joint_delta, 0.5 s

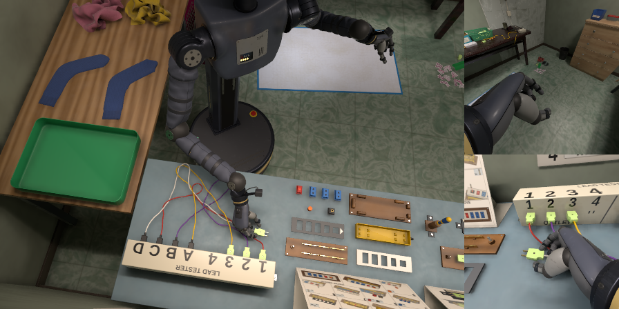R joints 18 23 -28 85 -7 -49 101, 642 -225 15, 50 41 -77, 64 -77 0, 16, tips 15 25 124, 15 69 125, 6 43 74, -10 40 66, -22 39 60. L joints -29 33 47 144 5 -105 107, 287 558 247, 57 25 -78, 40 -92 0, 21, tips 15 -22 124, 16 -73 126, 7 -43 74, -10 -41 66, -22 -39 60. Torso joints 734. Base. Camera 825 -459 1383, -35 20 -92, 45 89 2

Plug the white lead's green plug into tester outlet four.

R515546476489593560434501t500500500i500501500m500500500r500500500l500500500 L500500500499500500500501t500500501i500500500m500500500r500500500l500500500 B500500500
